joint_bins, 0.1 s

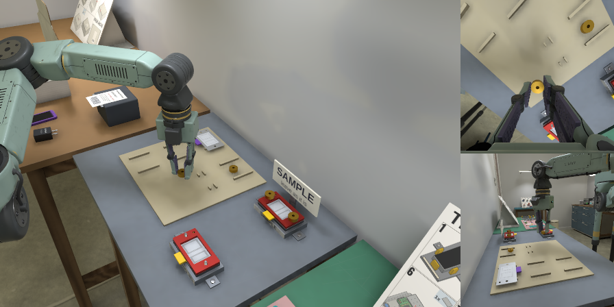R joints -57 109 78 120 68 90 -98, 621 -47 95, 1 0 -100, 55 -83 0, 22. Torso joints 579. Base. Camera 165 -621 673, 59 54 -59, 68 -73 1

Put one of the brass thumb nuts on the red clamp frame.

136 130 125 133 125 129 96 31 126 128 128 128
